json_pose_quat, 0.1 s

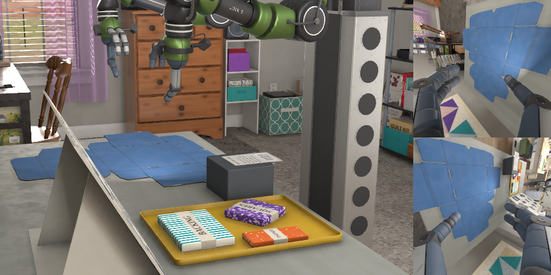R 518 -181 237, 0 71 -70, 0 70 71, 79, tips 0 -49 146, 12 47 147, -12 47 147. L 520 179 237, 0 -71 -70, 0 70 -71, 80, tips 0 49 145, 12 -48 147, -12 -48 147. Base. Camera 1028 1551 454, -40 -88 -24, -91 41 1
{"right": {"position": [0.518, -0.181, 0.237], "rotation": [0.000, -0.001, -0.923, -0.384], "gripper": 0.079, "thumb": [0.000, -0.049, 0.146], "index": [0.012, 0.047, 0.147], "middle": [-0.012, 0.047, 0.147]}, "left": {"position": [0.520, 0.179, 0.237], "rotation": [0.000, 0.000, -0.923, 0.385], "gripper": 0.080, "thumb": [0.000, 0.049, 0.145], "index": [0.012, -0.048, 0.147], "middle": [-0.012, -0.048, 0.147]}, "base": [0.000, 0.000, 0.000]}

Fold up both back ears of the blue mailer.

{"right": {"position": [0.518, -0.181, 0.206], "index": [0.012, 0.048, 0.147], "middle": [-0.012, 0.048, 0.147]}, "left": {"position": [0.520, 0.179, 0.206], "rotation": [0.000, 0.000, -0.923, 0.384], "index": [0.012, -0.047, 0.147], "middle": [-0.012, -0.047, 0.147]}}
